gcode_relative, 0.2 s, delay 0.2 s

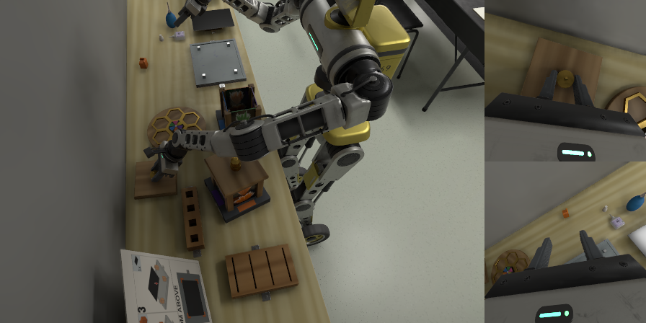R 469 -450 257, 67 -24 -71, -34 -94 0, 54. L 638 86 34, 61 0 -79, 0 -100 0, 32. Base. Camera 442 687 972, -10 -53 -84, -98 19 -1

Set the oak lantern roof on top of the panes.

T2 G91 G1 X0.0 Y1.5 Z17.4 A0.0 B0.0 C-0.3 S1.4
